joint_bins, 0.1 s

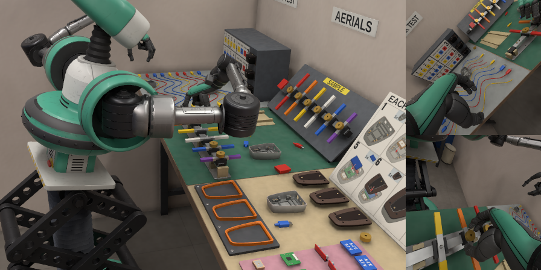R joints 99 21 -82 90 117 -75 -57, 435 71 76, -1 0 -100, -54 84 0, 35, tips 15 22 124, 24 71 126, 7 72 125, -10 40 66, -21 39 60. L joints 118 109 -82 105 108 -80 -27, 399 499 173, 0 1 -100, -90 43 0, 50, tips 15 -14 125, 24 -79 125, 7 -80 125, -10 -40 66, -21 -39 59. Torso joints 163. Base. Camera -244 -1181 670, 45 79 -42, 88 -48 4

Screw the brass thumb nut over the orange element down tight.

133 111 122 106 136 104 88 93 128 128 128 128 128 128 128 128 128 128 128 128 128 128 128 128 128 128 128 128 128 128 132 128 128 128 128 128 128 128 128 128 128 128 128 128 128 128 128 128 128 128
